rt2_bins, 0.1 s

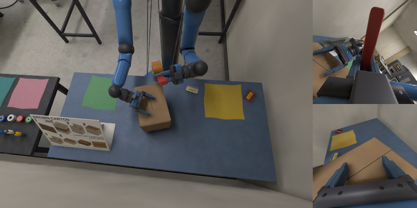R 528 176 211, -19 83 -52, 97 22 0, 94. L 428 183 384, 66 -75 0, -57 -50 65, 26. Base. Camera 755 391 1067, -28 -21 -94, -47 88 -6

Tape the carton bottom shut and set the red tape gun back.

0 128 128 128 128 128 128 1 128 120 127 129 127 126 254 128 128 128
